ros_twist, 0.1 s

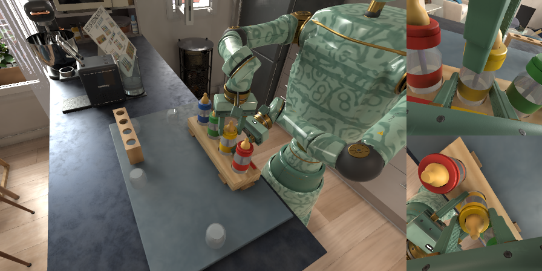R 522 7 141, 1 0 -100, 94 -35 1, 48. L 515 7 78, 94 4 -34, 5 -100 1, 50. Base. Camera 824 386 572, -35 -63 -69, -89 45 3

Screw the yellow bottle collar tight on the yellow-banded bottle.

right_twist: {linear: {x: -0.004, y: 0.001, z: -0.002}, angular: {x: -0.03, y: -0.01, z: -2.05}}
right_gripper: {position: 0.036}
left_twist: {linear: {x: 0.000, y: -0.002, z: 0.000}, angular: {x: 0.01, y: 0.03, z: 0.17}}
left_gripper: {position: 0.039}
cmd_vel: {linear: {x: 0.000, y: 0.000}, angular: {z: 0.00}}
